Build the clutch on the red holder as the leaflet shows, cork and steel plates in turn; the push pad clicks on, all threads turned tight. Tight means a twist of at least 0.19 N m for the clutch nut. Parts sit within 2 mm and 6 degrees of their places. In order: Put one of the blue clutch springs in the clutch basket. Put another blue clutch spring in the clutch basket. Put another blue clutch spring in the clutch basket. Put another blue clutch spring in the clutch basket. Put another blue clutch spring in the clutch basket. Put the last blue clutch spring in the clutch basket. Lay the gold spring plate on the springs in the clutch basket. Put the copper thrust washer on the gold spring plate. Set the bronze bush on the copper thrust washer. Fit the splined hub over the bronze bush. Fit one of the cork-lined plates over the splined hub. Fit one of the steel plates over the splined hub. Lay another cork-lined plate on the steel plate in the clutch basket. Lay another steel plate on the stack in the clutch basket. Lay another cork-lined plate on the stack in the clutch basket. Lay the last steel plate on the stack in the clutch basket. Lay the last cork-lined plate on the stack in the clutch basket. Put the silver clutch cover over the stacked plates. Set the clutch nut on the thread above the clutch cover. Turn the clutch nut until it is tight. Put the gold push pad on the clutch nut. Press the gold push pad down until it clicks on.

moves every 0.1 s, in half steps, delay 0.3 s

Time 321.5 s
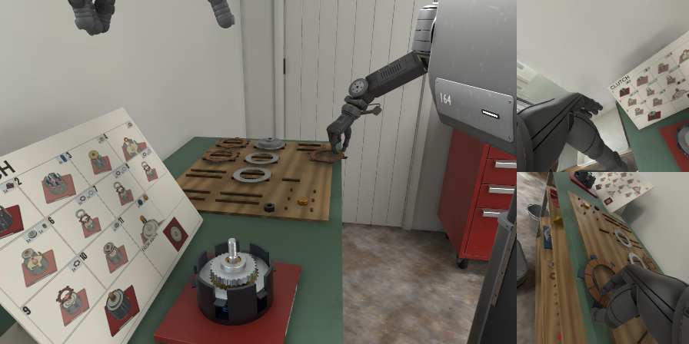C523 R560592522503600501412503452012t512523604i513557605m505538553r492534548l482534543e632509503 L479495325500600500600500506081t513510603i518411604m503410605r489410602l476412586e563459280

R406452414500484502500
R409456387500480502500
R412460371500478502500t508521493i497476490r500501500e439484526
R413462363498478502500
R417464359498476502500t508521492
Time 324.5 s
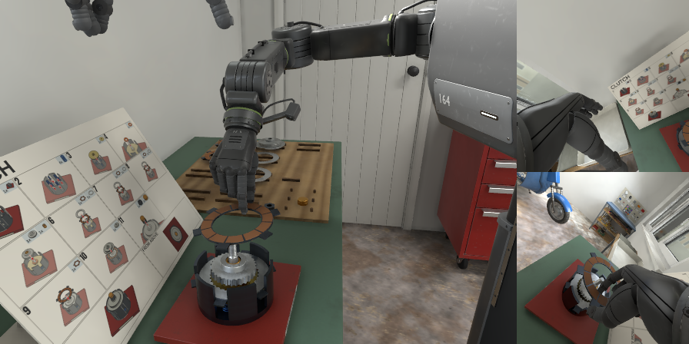C523 R490563374500600501474501403012t519522604i519556605m505538553r492536547l482535543e518508466 L479495324500600500600500506081t513510603i518411604m503410605r489410602l476412586e563459280

hold
hold
R500504504502500504500
R500514506505502510500
R499530508509502513500
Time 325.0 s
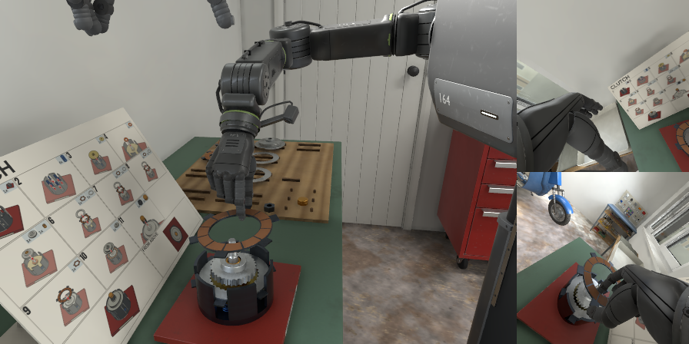C523 R489563371500600500475500403012t519522604i519556605m505538553r492536547l482535543e517508463 L479495324500600500600500506081t513510603i518411604m503410605r489410602l476412586e563459280

R499546508509502515500
R498560506509502511500
R500562504
R502556502
R502544502
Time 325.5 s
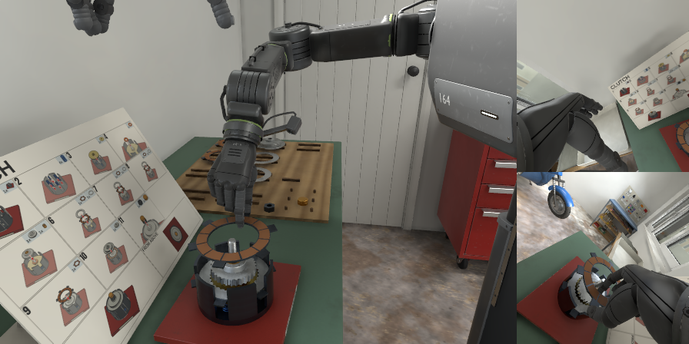C523 R488568372494600504475503403012t519522604i519556605m505538553r492536547l482535543e517509463 L479495324500600500600500506081t513510603i518411604m503410605r489410602l476412586e563459280

R502530502
R502518502
hold
R502504502
hold
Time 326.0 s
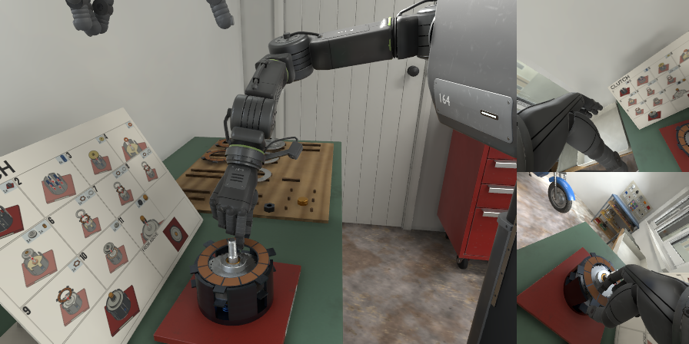C523 R488577372492599506474504404012t519522604i519556605m505538553r492536547l482535543e517514461 L479495324500600500600500506081t513510603i518411604m503410605r489410602l476412586e563459280

hold
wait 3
R504498504
hold
hold
hold
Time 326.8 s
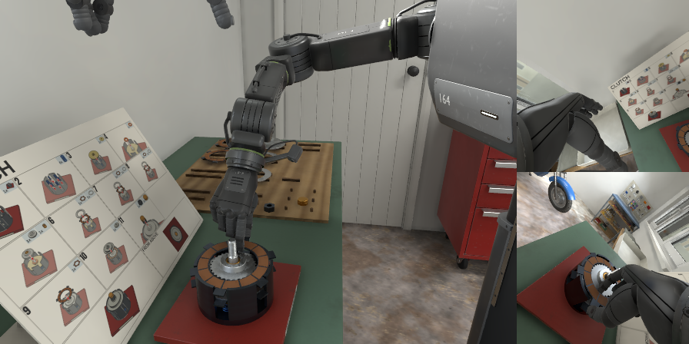C523 R488578372492599506474504404012t519522604i519556605m505538553r492536547l482535543e517515461 L479495324500600500600500506081t513510603i518411604m503410605r489410602l476412586e563459280

Rt501517495i497480492
Rt500506499i498494498
Rt501500500i501500500
Rt502499500i504501501
Rt501498500i502501500
Rt501498500i502502500
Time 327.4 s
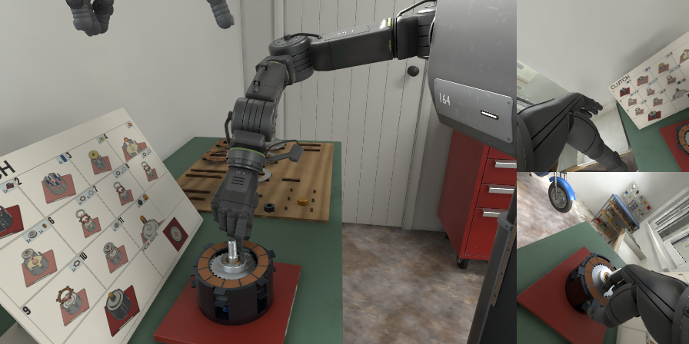C523 R489578372492599506474504403013t517522604i515557605m505538553r492536547l482535543e517515461 L479495324500600500600500506081t513510603i518411604m503410605r489410602l476412586e563459280

Rt500496500i501504500
Ri501504500
Ri501505500
hold
Ri501505501
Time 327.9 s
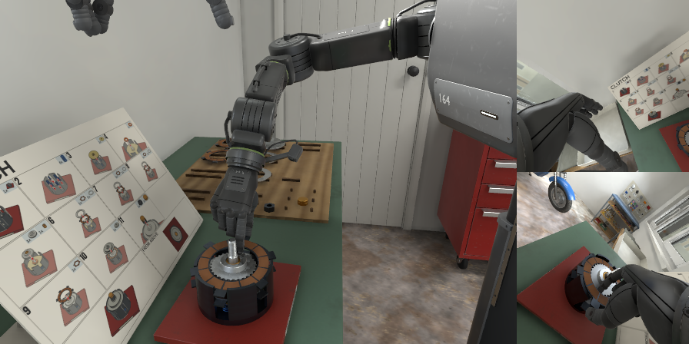C523 R488578372492599506474504404016t519519604i519559606m505538553r492536547l482535543e517515462 L479495324500600500600500506081t513510603i518411604m503410605r489410602l476412586e563459280

Ri501505501
hold
Ri501506501
hold
hold
